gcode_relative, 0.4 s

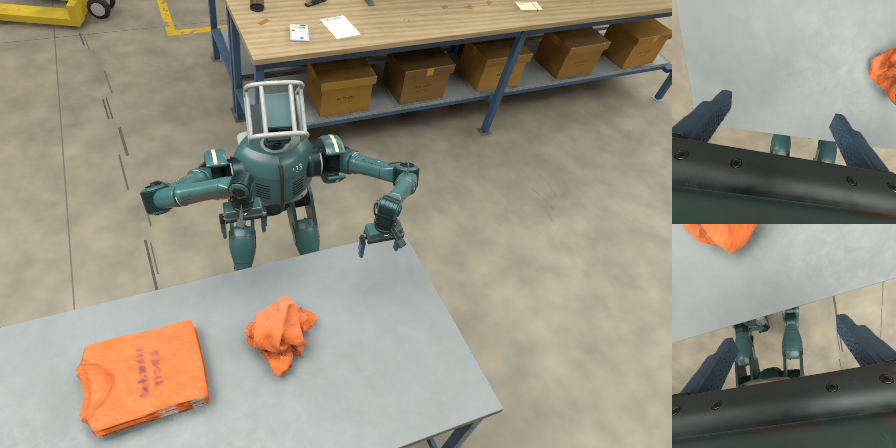R 380 -173 1110, 0 0 -100, 0 -100 0, 110. L 506 239 1054, 0 0 -100, 0 -100 0, 110. Base. Camera 1432 -310 2407, -60 25 -76, 28 95 9

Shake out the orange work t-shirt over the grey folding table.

M100 (base) 69.4 10.3 4.3
